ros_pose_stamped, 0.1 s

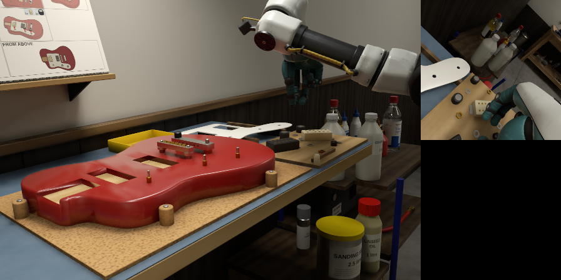R 415 -505 120, 0 -1 -100, -15 -99 0, 21, tips 15 28 124, 24 65 125, 6 65 125, -10 40 66, -21 39 60. Base. Camera 221 414 258, 40 -89 -24, -91 -40 -4
pose: {position: {x: 0.4150, y: -0.5053, z: 0.1200}, orientation: {x: 0.997, y: -0.074, z: 0.002, w: 0.003}}
gripper: {position: 0.0213}
thumb: {thumb_x: 0.0154, thumb_y: 0.0285, thumb_z: 0.1240}
index: {index_x: 0.0238, index_y: 0.0646, index_z: 0.1254}
middle: {middle_x: 0.0060, middle_y: 0.0650, middle_z: 0.1253}
ring: {ring_x: -0.0098, ring_y: 0.0402, ring_z: 0.0662}
little: {little_x: -0.0211, little_y: 0.0389, little_z: 0.0595}
base: {forward: 0.0000, left: 0.0000, turn_left: 0.000}

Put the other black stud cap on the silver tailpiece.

pose: {position: {x: 0.3831, y: -0.5188, z: 0.1122}, orientation: {x: 0.997, y: -0.082, z: 0.000, w: 0.002}}
index: {index_x: 0.0240, index_y: 0.0644, index_z: 0.1251}
little: {little_x: -0.0209, little_y: 0.0388, little_z: 0.0595}
base: {forward: 0.0000, left: -0.0001, turn_left: 0.000}
